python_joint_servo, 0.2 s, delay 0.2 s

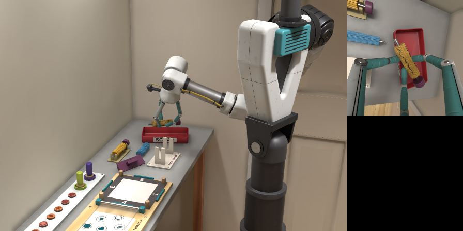R joints 24 12 -32 97 3 -95 113, 632 -181 93, 39 -15 -91, 9 -98 20, 27, tips 0 -19 198, 19 13 199, -16 6 198. Torso joints 490. Base. Camera -744 1155 898, 65 -66 -37, -71 -70 1
arm.servo_j([0.412, 0.209, -0.551, 1.690, 0.050, -1.661, 1.964])
arm.gripper.move(0.027)
arm.move_thumb(0.000, -0.019, 0.198)
arm.move_index(0.019, 0.013, 0.199)
arm.move_middle(-0.016, 0.006, 0.198)
torso.move(0.490)
base.move(0.000, 0.000, 0.000)

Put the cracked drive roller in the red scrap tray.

arm.servo_j([0.505, 0.133, -0.509, 1.449, -0.028, -1.643, 2.136])
arm.gripper.move(0.012)
arm.move_thumb(0.000, -0.012, 0.196)
arm.move_index(0.006, 0.003, 0.194)
arm.move_middle(-0.006, 0.004, 0.195)
